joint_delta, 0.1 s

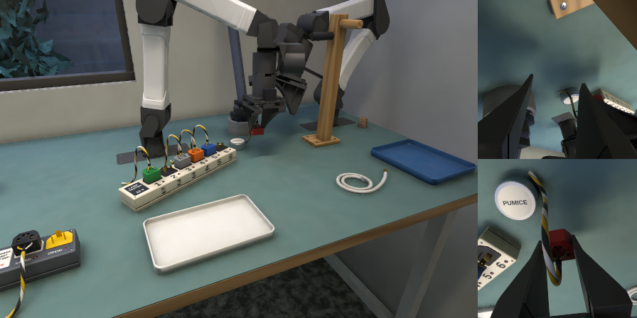R joints 65 8 107 66 95 70, 159 -29 874, 9 -4 -100, 9 100 -3, 31. L joints 83 -36 139 51 94 -38, 120 115 889, 11 -42 -90, 84 -45 31, 52. Camera 847 -369 1156, -83 34 -45, 39 92 -1

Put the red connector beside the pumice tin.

R500500501492501505490 L500500500502500498500
